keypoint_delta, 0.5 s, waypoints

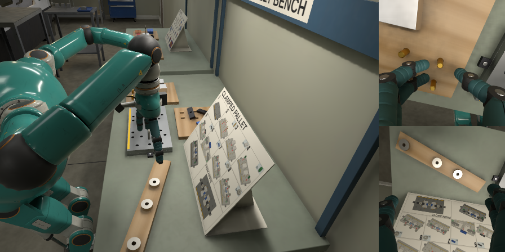R -89 403 520, 0 100 0, -40 0 92, 126, tips 0 -75 146, 12 74 147, -12 74 147. L -228 585 1198, -1 100 0, 40 0 -92, 36, tips 0 27 145, 12 -26 147, -12 -26 147. Base. Camera 663, 2 56 83, 100 -3 0

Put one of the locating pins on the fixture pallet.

R500500500i500500500m500500500 L498514500496501509504501490t500495500i500505500m500505500
